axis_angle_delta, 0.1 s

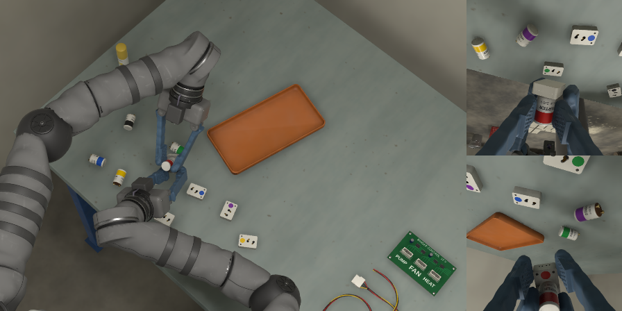R 520 131 927, 79 -8 -61, -16 93 -34, 27. L 533 143 963, -59 1 -81, -10 -99 6, 19. Camera -64 -191 2473, 40 13 -91, 37 -93 3

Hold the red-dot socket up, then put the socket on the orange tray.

right position: -0.1 0.0 0.0; rotation: -0.84 -0.19 0.50 0.5; gripper: 0.0
left position: -0.1 0.0 0.0; rotation: 0.92 -0.17 -0.36 0.6; gripper: 0.0
